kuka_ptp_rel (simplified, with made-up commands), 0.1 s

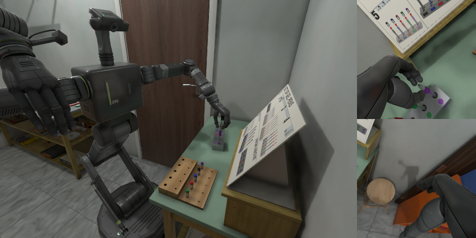R joints 110 80 -63 118 -89 98 -143, 370 -362 436, 0 0 -100, 100 0 0, 96, tips 15 -12 123, 21 106 124, 4 106 125, -13 107 122, -28 104 102. L joints 106 76 -120 114 58 -42 56, 469 341 150, 3 -10 -99, -100 -1 -3, 16, tips 15 -31 124, 23 -62 125, 6 -63 126, -10 -41 64, -22 -39 58. Torso joints 295. Base. Camera 797 -464 589, -56 72 -42, 79 61 -2

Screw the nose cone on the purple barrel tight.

L: PTP_REL {A1 0.65, A2 -0.84, A3 1.07, A4 0.42, A5 0.26, A6 -3.98, A7 3.76}
L: GRIP(16.2)
